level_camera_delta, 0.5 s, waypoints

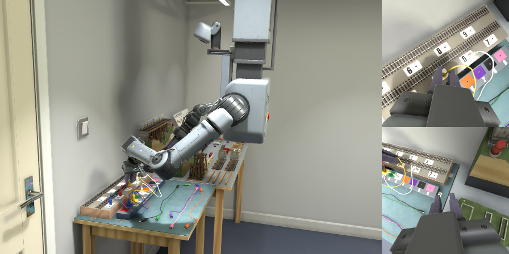R -107 540 2078, -62 76 -17, -26 0 96, 22. L -299 641 1783, -26 85 45, 86 -1 52, 17. Base. Camera 735, 1 20 98, 100 -3 0

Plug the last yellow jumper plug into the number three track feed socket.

R500500500 L501508499500500500491 B500500500
